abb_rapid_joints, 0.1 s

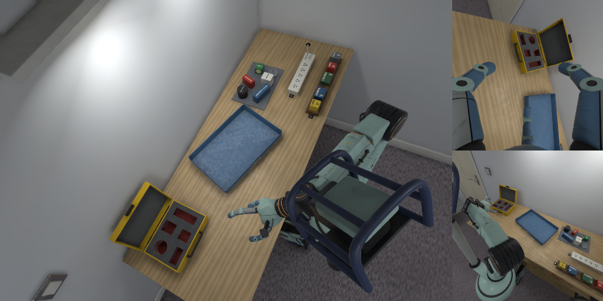R joints -70 -34 126 -52 47 126, 255 268 1168, 65 43 -63, 70 -67 27, 114, tips 0 -66 147, 56 32 147, -56 32 147. Torso joints 145. Base. Camera 123 391 2085, 30 -33 -90, -89 -44 -14
MoveAbsJ [-70.0,-33.6,126.4,-51.8,46.8,126.2], vmax, fine, tool0;
g_MoveTo 114.3;
Set_thumb [0.0,-66.3,146.7];
Set_index [55.9,32.3,146.8];
Set_middle [-55.9,32.3,146.8];
Set_torso [144.6];
Set_base [0.0,0.0,0.0];

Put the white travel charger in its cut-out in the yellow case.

MoveAbsJ [-62.0,-38.1,129.4,-49.4,47.0,124.2], vmax, fine, tool0;
g_MoveTo 97.7;
Set_thumb [0.0,-60.8,146.6];
Set_index [45.9,26.3,146.8];
Set_middle [-45.9,26.3,146.8];
Set_base [-0.2,0.0,0.0];
